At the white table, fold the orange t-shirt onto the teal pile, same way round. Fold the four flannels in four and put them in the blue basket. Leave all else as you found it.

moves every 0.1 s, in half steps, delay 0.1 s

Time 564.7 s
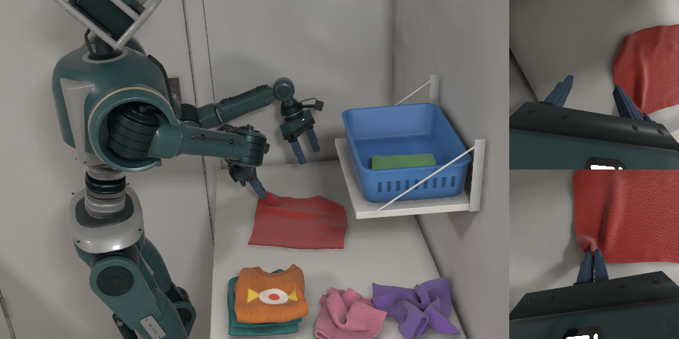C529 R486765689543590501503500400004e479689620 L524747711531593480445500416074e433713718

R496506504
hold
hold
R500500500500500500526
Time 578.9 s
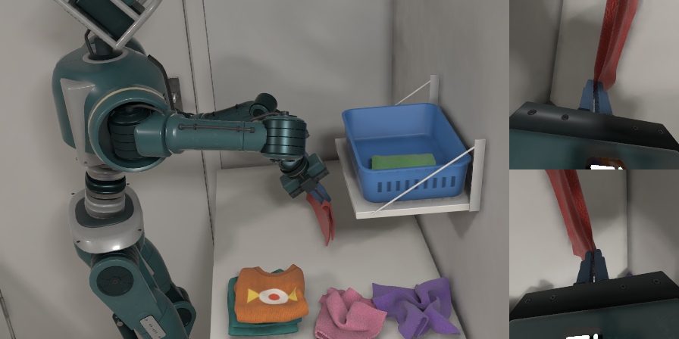C529 R527739634550584519584447510004e501654558 L521738681553584495416553489005e428718715

hold
hold
hold
hold
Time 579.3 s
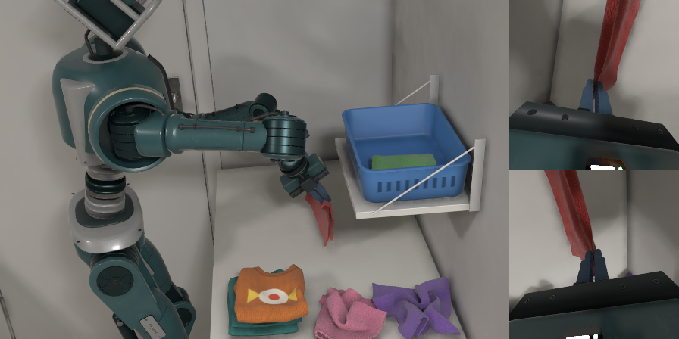C529 R527739634550584519584447510004e501654558 L521738681553584495416553489005e428718715

hold
hold
hold
hold
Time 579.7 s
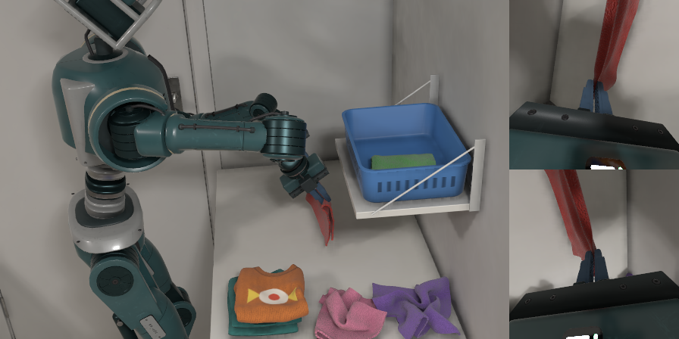C529 R527739634550584519584447510004e501654558 L521738681553584495416553489005e428718715

hold
R500502500
R494510499500498498500e501500508 L496508500500500498500
R488520499500498496500e501510506 L490518499500500496500e492504501
R480530498499500492500 L480530498501500494500e464516499
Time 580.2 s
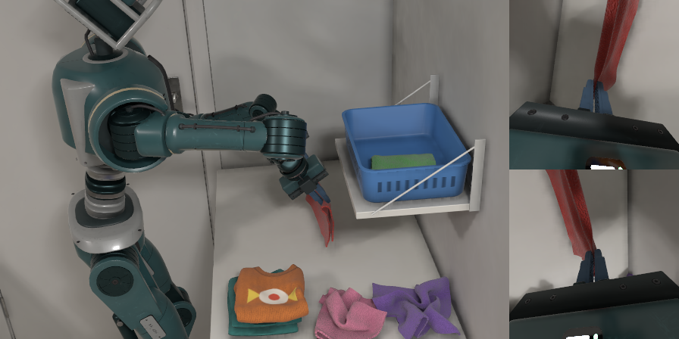C529 R526741633552583519583446511004e502655559 L520740680555584495416554489005e427718716

R472538496499500492500 L470536495501500490500
R464538495501500492500 L464538495501500490500
R458534494501500492500 L460534495503500492500
R456530494501500494500 L456530494
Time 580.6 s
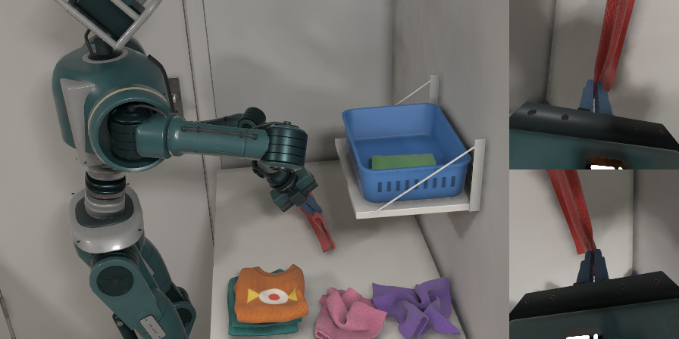C529 R519748632556581519580442511004e501663560 L513747679559581495419558489005e416722716

R456528494500500496500 L454528494500500496500
R454530494500500496500 L454530494500500496500
R456532494501500494500 L456532494500500496500
R458534494 L458534494501500494500
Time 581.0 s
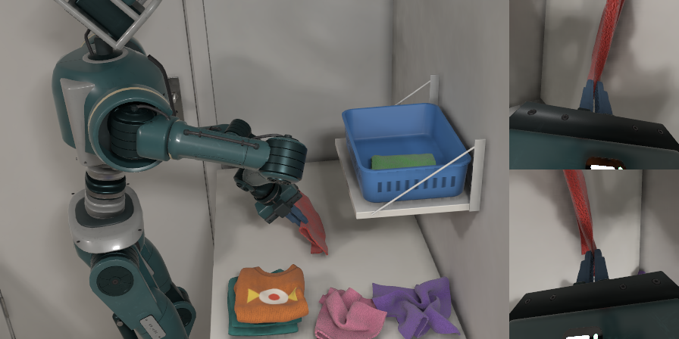C529 R510754631558579520579439511004e500670562 L504753678561579496421560490005e406724717

R458536494500500496500 L458536496
R460536495500500496500e484552499 L460536495500500496500
R460536495500500496500e482554498 L460536495500500496500
R460538495500500496500e482550502 L460536495500500496500
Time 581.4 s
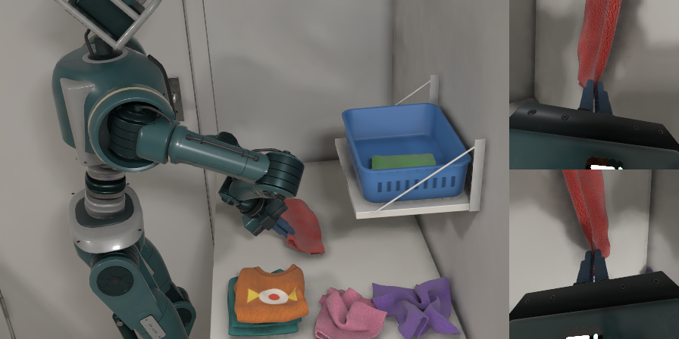C529 R500763630561577520577437510004e497680562 L494762677564577496423563490005e396724718

R460536497500500496500e480548502 L460534497
R468530497e480542496 L468530497500500498500
R478520496500500498500e482532494 L476522498
R488510497e490518495 L488512499
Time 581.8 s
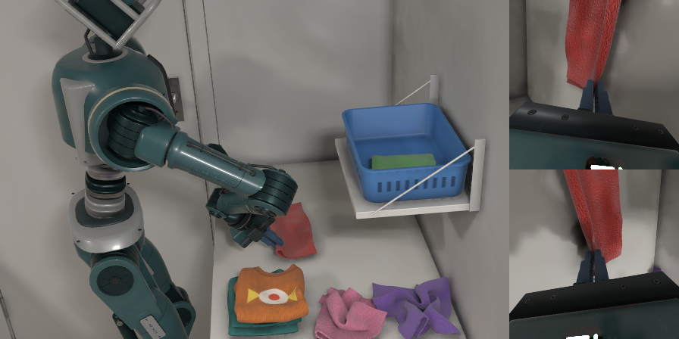C529 R494768629562576520576436510004e494689562 L488767676564576496424564490005e389724718

hold
hold
hold
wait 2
R500500502500500498520 L498498498502500496519
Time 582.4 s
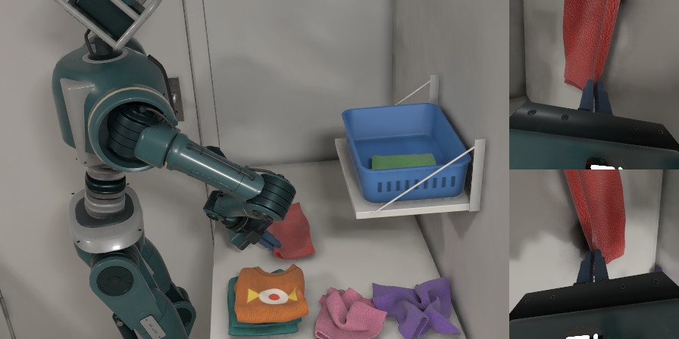C529 R494768629562576520576436510004e493689562 L488767676564576496424564490005e388724718

R498500504500500496500 L496498496503500494500
hold
hold
hold
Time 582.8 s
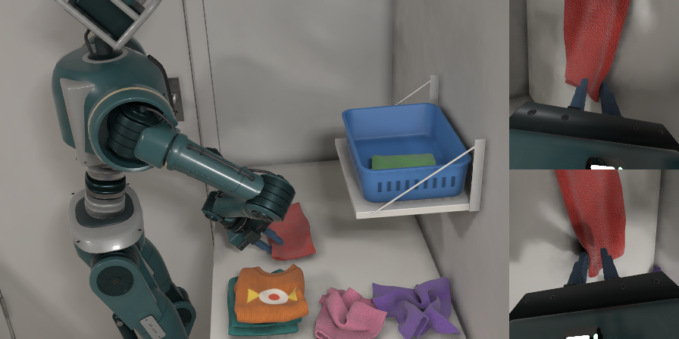C529 R494768630563575520575434510024e493690562 L488767676566575497425566491024e387724717

R484490499500500504540 L484490497500498504500
R470474497499500508540 L472474496497498508500
R475448492498500518537 L474450500496498518500
R485432489496498526500 L485434507496498526500
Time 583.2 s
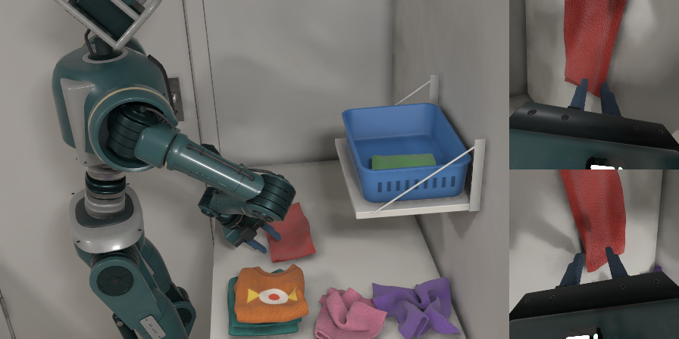C529 R489761628556580520580441511056e494688560 L483760675560580496420559488024e386724718

R501446492492492523500 L497444512491496529500
R506470499487482515500e520446496 L504464518487490529500
R513490507481474506500e519458516 L514482523486484525500
R517496514480470502500e518464526 L522490526484482523500
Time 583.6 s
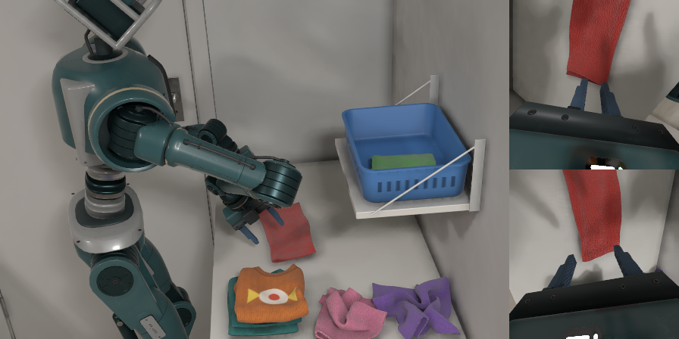C529 R490755628546587518583451525070e498677558 L484753679546589493412543479024e396724719

R518498520478468500500 L530494529482482523500
R520498524478468500500 L535494531482480523500
R522498528478468500500 L537494531482480521500
R522500528478468498500 L539496532482480521500
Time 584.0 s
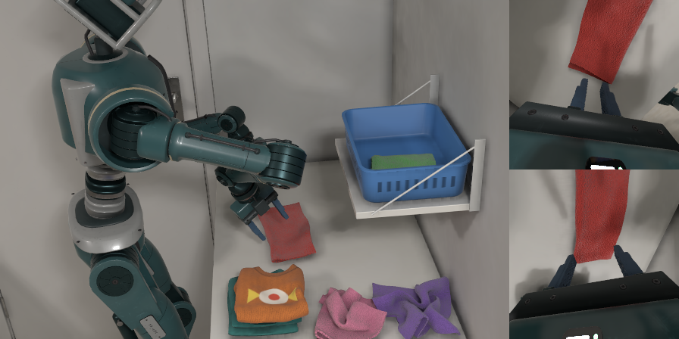C529 R495755634542590514573458553070e501671566 L491752686531594485411523461024e405724718

R520500528480466498500 L539496532482480521500
R520500528480466500500 L539496532482480521500
R520500528480468500500 L536496529484480519500e549492486
R518500528480468498500 L534496527484480517500
